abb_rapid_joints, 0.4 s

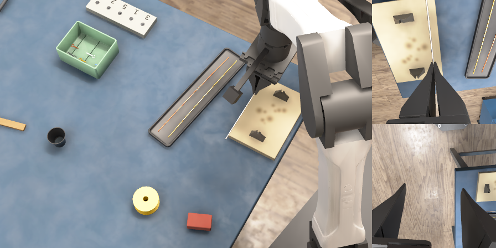R joints 38 11 96 74 90 38, 265 -104 962, -1 -1 -100, -1 100 -1, 75. L joints 37 27 98 52 91 -44, 366 111 859, 6 -3 -100, 98 17 5, 1. Camera 63 587 1882, 31 -30 -90, -74 -67 -4
T_ROB_R: MoveAbsJ [38.3,10.5,96.4,73.7,90.2,38.0], vmax, fine, tool0;
T_ROB_R: g_MoveTo 75.0;
T_ROB_L: MoveAbsJ [36.8,26.8,98.0,51.6,90.5,-43.7], vmax, fine, tool0;
T_ROB_L: g_MoveTo 0.6;

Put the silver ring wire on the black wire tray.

T_ROB_L: MoveAbsJ [28.6,32.9,88.2,53.2,92.1,-54.1], vmax, fine, tool0;
T_ROB_L: g_MoveTo 0.0;
